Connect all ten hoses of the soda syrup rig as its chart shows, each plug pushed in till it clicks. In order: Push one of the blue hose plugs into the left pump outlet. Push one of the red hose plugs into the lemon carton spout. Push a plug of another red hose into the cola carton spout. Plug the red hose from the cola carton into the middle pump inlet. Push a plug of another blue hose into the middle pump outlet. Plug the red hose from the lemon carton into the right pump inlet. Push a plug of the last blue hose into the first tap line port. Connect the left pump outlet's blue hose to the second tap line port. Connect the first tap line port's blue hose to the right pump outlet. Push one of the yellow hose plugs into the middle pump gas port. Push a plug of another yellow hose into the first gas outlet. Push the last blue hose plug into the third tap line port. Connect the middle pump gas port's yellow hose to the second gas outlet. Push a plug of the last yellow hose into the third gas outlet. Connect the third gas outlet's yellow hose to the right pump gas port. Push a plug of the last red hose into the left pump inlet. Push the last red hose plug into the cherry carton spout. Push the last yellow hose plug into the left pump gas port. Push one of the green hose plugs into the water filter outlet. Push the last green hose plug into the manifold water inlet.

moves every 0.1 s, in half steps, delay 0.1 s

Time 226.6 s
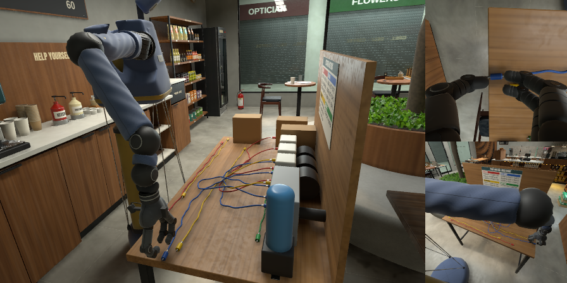C520 R450650416507600498532500595026t500475658i515524660m485524660e389495489

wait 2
R499498496
R499504490
R497512478
R495516470
R497520478
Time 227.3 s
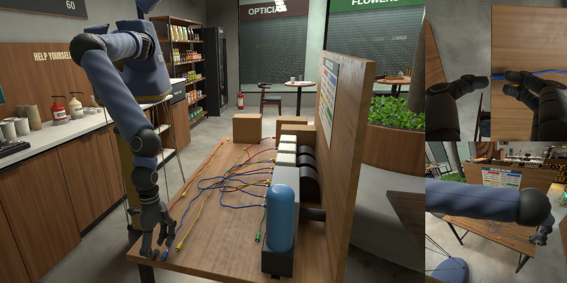C520 R450652414507600498532500595026t500475658i515524660m485524660e392496489

R497522490498500501500
R494520500
R490512507
R477504513
R467498521
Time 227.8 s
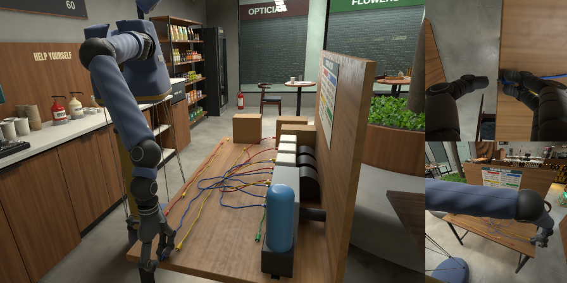C520 R449658410506600498532500595026t500475658i515524660m485524660e398499489

R459496523
R462494525
R472488517
R485480511
R494468506
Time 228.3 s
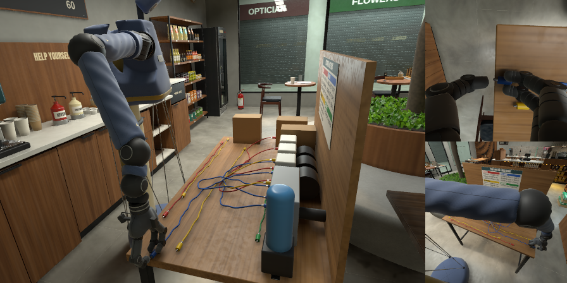C520 R441657415506600497532501595026t500475658i515523660m485524660e389495489

R497460503
R499462503
R497472503
R499484503
hold
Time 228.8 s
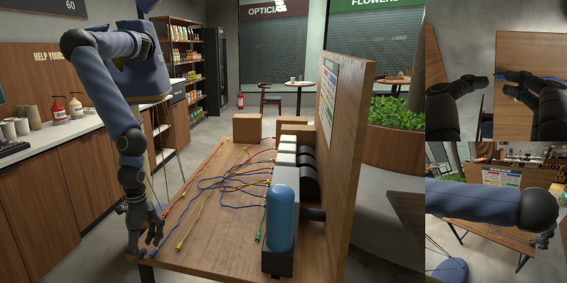C520 R440650415506600497532501595026t500475658i515523660m485524660e383492489

hold
hold
R499496504500504500500t500503500i500497500m500496500
R499494504500508500500t500504498i500496498m500496498
R499492504500514500500t500502500i500497500m500497500
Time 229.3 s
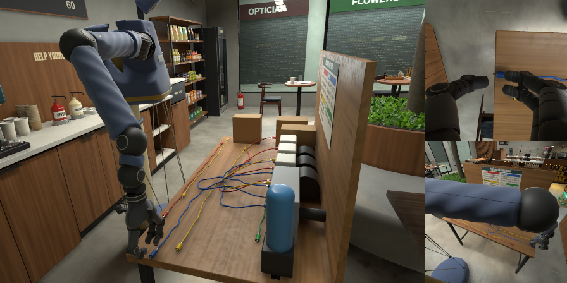C520 R441649415506600497532500595025t500475658i515523660m485523660e383492489

R500490506500520500500t500504498i500496498m500496498
R500490508500528500500t500510496i500492497m500491497
R501488510500534500500t500501500i500499500m500499500e506512500
R503486510500542500500t500497503i500503502m500503502e504512501
R503482510500548500500
